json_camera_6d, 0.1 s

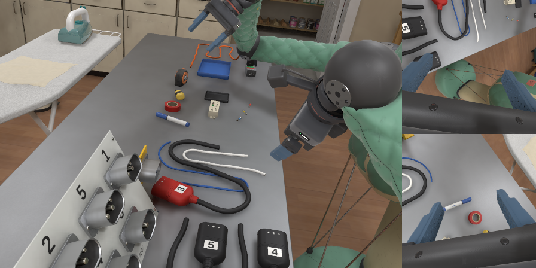R 0 -301 1168, -72 67 21, -64 -75 20, 80. L 163 -8 645, -15 29 95, 59 -74 32, 104. Camera 652, 9 -86 -50
{"right": {"position": [0.000, -0.301, 1.168], "rotation": [-0.286, -0.008, -0.958, -0.637, -0.745, 0.197], "gripper": 0.080}, "left": {"position": [0.163, -0.008, 0.645], "rotation": [-0.794, -0.605, 0.060, 0.590, -0.743, 0.316], "gripper": 0.104}}

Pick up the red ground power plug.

{"right": {"position": [0.001, -0.274, 1.146], "rotation": [-0.422, 0.043, -0.906, -0.557, -0.801, 0.222], "gripper": 0.080}, "left": {"position": [0.163, -0.002, 0.648], "rotation": [-0.846, -0.521, 0.109, 0.531, -0.814, 0.235], "gripper": 0.104}}
